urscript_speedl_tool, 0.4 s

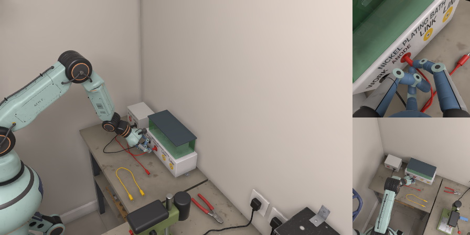R -76 994 1098, 73 68 5, -48 57 -67, 18, tips 0 29 102, 9 7 144, -8 7 143. Camera 1047, 3 58 81, 100 -6 0

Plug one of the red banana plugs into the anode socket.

speedl(in_tool([0.002, 0.030, -0.011, 0.00, 0.00, 0.00]), a=5)
rq_move(235)
set_thumb([0.000, 0.000, 0.000])
set_index([0.000, 0.000, 0.000])
set_middle([0.000, 0.000, 0.000])
